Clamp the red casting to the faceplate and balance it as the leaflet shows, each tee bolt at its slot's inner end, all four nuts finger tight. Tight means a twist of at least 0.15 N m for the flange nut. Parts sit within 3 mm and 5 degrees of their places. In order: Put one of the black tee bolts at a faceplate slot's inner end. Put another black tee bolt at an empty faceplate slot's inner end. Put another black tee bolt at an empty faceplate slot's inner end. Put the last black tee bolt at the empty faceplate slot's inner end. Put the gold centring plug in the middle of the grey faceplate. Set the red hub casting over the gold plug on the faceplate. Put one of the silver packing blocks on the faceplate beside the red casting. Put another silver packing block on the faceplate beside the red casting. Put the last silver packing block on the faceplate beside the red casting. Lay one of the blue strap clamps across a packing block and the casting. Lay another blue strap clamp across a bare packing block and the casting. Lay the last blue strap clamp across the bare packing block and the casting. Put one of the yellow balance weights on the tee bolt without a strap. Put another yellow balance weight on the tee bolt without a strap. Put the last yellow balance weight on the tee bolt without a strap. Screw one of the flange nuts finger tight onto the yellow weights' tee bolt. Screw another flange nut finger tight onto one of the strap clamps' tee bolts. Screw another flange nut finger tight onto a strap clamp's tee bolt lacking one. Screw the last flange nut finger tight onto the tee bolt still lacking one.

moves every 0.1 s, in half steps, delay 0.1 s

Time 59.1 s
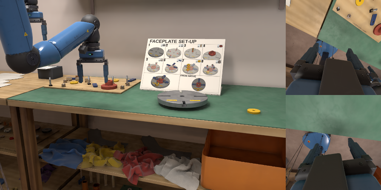C516 R446558517500600500600500499094e405524453 L365517577500600500600500499094e328484511

hold
B501499498
B504497491
B508494482
B512490473
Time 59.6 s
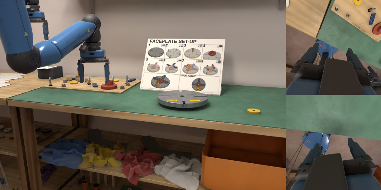C516 R450557516500600500600500496094e408524453 L370517578500600500600500496094e332484513

B515487465
B519484457
B522481450
B524479443
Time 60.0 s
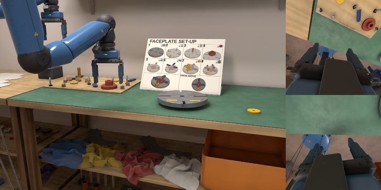C516 R468558510500600500599500484094e418524453 L397517582500600500599500483094e351484522

B526477437
B529474432
B530472428
B531471424
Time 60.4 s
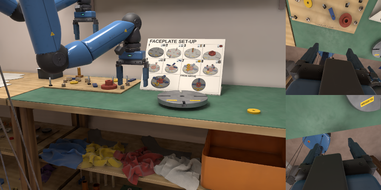C516 R495558494500600500593500463094e435524449 L440517579500600500593500463094e383484530

L504500499 B532471423
B533471421
B533470421
B533470422
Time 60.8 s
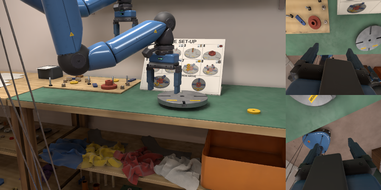C516 R522558470500600500582500442094e452524440 L490518565500600500581500442094e421484532

B532472425
B530473428
B528474432
B526476437
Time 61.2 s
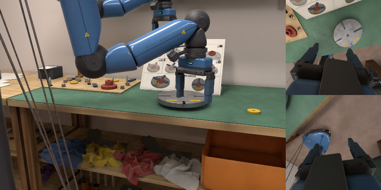C516 R541558442500600500567500425094e466524429 L531518542500600500566500425094e457484525

B524479442
B522482449
B519484456
B516487464
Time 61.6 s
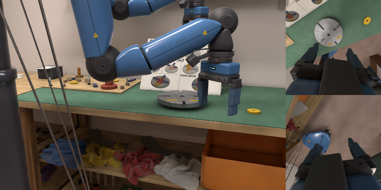C516 R550558419500600500554500416094e474524419 L556518520500600500554500416094e480484515

B512490473
B508494481
B504497490
hold
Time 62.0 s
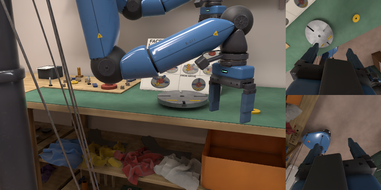C516 R553558410500600500548500412094e477524414 L565518510500600500548500412094e489484510

hold
hold
hold
hold
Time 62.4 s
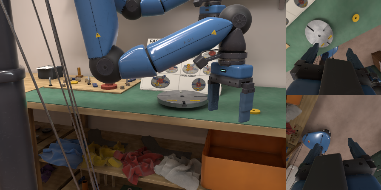C516 R552558411500600500548500412094e477524415 L564517511500600500548500412094e489484510

hold
hold
hold
hold
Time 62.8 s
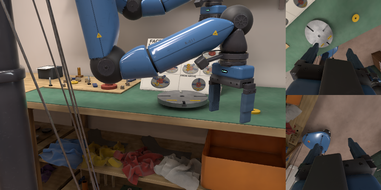C516 R553558410500600500548500412094e477524414 L565517511500600500548500412094e489484510

R497490499500502487500 L497492503500500489460
R497480492500506477500 L496486508501498478460
R490468472502518476500 L486488520500494470460
R483458449505530479500 L478494532501492468500
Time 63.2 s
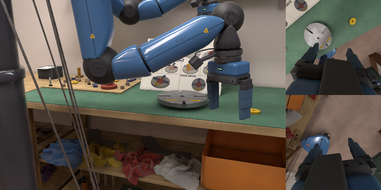C516 R552554408513599500542494409094e470525415 L564515513514599500550493413078e483492511

R477456425508544480500 L472504540501490478460
R473454410508554480500 L470510547500488489462
R471454393506564481500 L469514550500486494500
R468454380504572482500 L465516556500484494500
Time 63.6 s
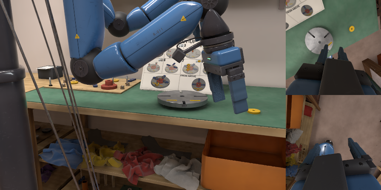C516 R546544388528596497502497400094e464525415 L557517523526596502556487418026e473501515

R464456373501574480500 L455518568500482494500
R461458372498574482500 L444522578500478496500
R463464382494568485500 L431526590499474496500
R469472398493558486500 L421530597499472498500
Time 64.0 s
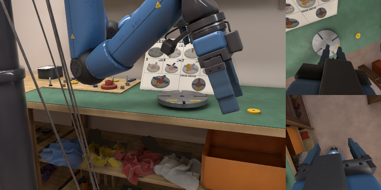C516 R538535361535591480450500414094e465525414 L545522540530595507568484429026e462510521

R478482429493542492500 L414530598500472500500
R485488454495526498500 L412532596500472500500
R494494477497512499500 L411532593499470503500
L407532590500470504500
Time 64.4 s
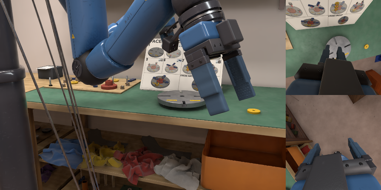C516 R534532350534589469432500427094e467525413 L525529561528595512582483446026e448516526

L402534587500470504500
L400534586498470505500
L398534582496472508500
L396536577496470508500
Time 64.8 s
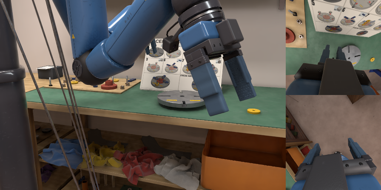C516 R534532350533589469432500427094e467525413 L503536580521597515593485466026e437520529

L395538573495470508500
L394536571495470508500
L391538568493470509500
L389540562493470509500
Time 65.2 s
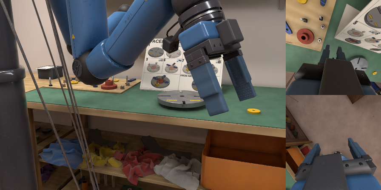C516 R534532350533589469432500427094e467525413 L480545596512598514599489489026e428521531

L385540559491470510500
L387540557490470508500
L385542553489468506500
L386542549489468506500
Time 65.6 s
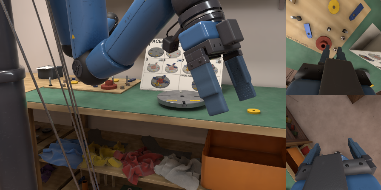C516 R534532350533589469432500427094e467525413 L454554608505600508599494513026e422521534

L384542545489468506500
L386542542491470505500
L400538535494474502500
L416532527496478501500
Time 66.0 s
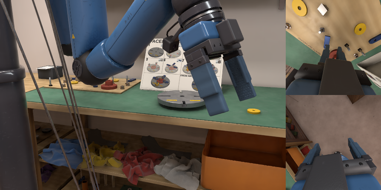C516 R534532350533589469432500427094e467525413 L430563617501600501594498535026e417520539

L433526520497482503500
L451518516499486503500
R502500499 L473510508500492500500
hold
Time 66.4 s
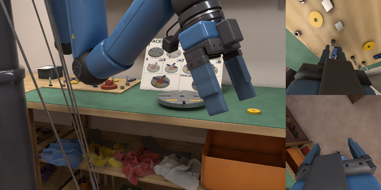C516 R534532350533589469432500427094e467525413 L419568621501600500589499545026e414519542

hold
hold
hold
hold
L500508500
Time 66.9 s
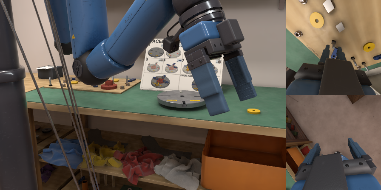C516 R534532350533589469432500427094e467525413 L419568621501600500589500545026e414519541

L502516499501498502500
L503528497
L504536499
L502532499
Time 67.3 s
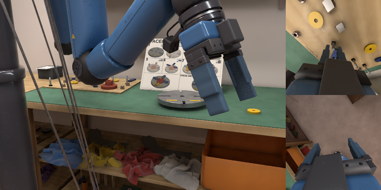C516 R534532350533589469432500427094e467525413 L419573620500600500589500546026e414520541

L500520500
L500510500500500500500
hold
hold
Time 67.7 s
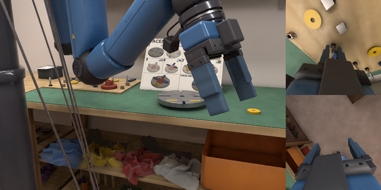C516 R534532350533589469432500427094e467525413 L419577620500600500589500546026e414520541

L500498500500500500474
hold
hold
hold
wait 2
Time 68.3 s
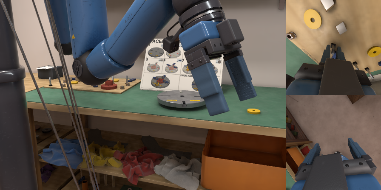C516 R534532350533589469432500427094e467525413 L419576620500600500589500546009e414520541

hold
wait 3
L500484500
L500462500
L500436500502500499500
